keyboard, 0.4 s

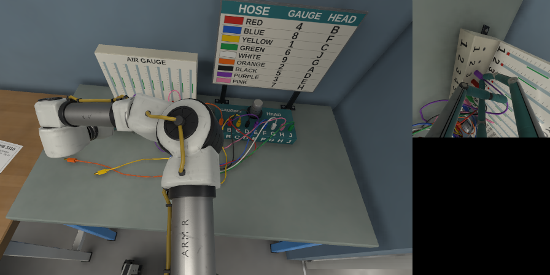R -239 619 488, 30 57 76, 21 -82 53, 36, tips 0 53 154, 8 7 201, -7 6 201. Base. Camera 692, 5 84 54, 100 -6 0

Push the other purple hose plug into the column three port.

> x2 index 0 5 0 middle -2 4 1
